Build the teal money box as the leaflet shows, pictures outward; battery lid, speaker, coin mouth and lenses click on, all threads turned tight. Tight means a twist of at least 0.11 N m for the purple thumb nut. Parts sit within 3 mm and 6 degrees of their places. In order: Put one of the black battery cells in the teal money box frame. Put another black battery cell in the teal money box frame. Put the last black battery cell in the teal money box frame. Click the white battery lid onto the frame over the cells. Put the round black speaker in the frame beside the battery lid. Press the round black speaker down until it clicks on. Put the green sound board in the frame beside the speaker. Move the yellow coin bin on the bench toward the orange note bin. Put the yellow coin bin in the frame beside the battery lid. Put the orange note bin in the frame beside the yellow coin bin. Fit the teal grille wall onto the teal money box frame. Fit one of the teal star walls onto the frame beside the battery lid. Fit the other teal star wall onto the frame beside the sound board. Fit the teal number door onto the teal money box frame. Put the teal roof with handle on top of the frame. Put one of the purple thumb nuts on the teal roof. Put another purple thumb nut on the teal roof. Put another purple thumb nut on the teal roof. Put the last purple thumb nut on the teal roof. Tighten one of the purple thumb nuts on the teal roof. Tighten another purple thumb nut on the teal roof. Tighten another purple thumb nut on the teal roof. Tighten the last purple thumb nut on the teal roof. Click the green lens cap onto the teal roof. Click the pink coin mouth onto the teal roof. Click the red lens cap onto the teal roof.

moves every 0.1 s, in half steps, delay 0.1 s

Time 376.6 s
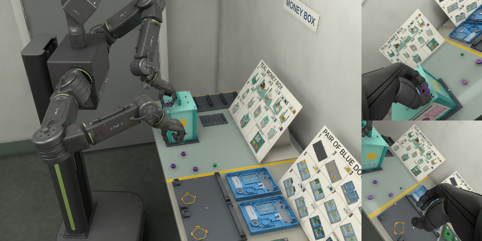C536 R488708515500600500590500544022t513521605i520556605m505556605r492534555l482533550e401675472 L481721592500600499402499479013t514474604i520449605m506448605r492464547l482465542e465631647

L497520500
L499518498t500486495m499506497
L500514500
hold
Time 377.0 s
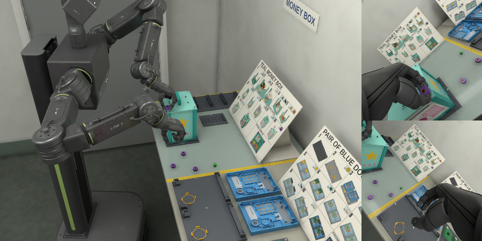C536 R488708515500600500590500544022t513521605i520556605m505556605r492534555l482533550e401675472 L481724592500600499402499479013t513474604i520449605m505448605r492464547l482465542e466633646

L501504504
L499502506
L497500507
L495500506
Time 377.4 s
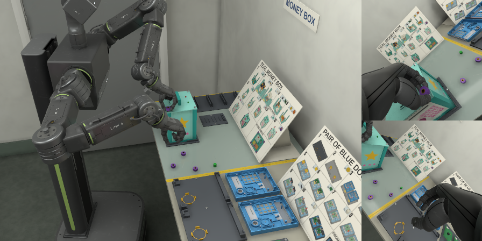C536 R487708515500600500590500544022t513521605i520556605m505556605r492534555l482533550e401675472 L481725592500600499402499479013t513474604i520449605m505448604r492464547l482465542e467633646

L495500503
L496500501
L496502498
hold
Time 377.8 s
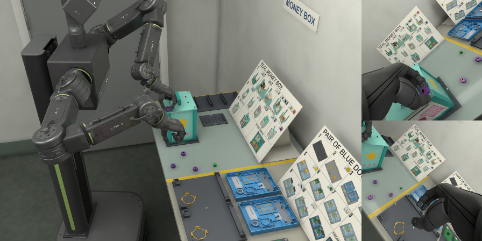C536 R488708515500600500590500544022t513521605i520556605m505556605r492534555l482533550e401675472 L481725592500600499402499479013t513474604i520449605m505448604r492464547l482465542e467633645

L498500501
L500502503
L500504503
hold
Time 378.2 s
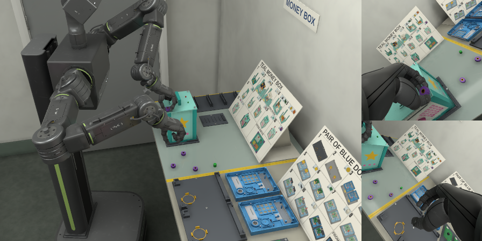C536 R488708515500600500590500544022t513521605i520556605m505556605r492534555l482533550e401675472 L481726592500600499402499479013t513474604i520449605m505448604r492464547l482465542e467634645

hold
hold
hold
L497500502502508499500
L497500502502522499500e497494510
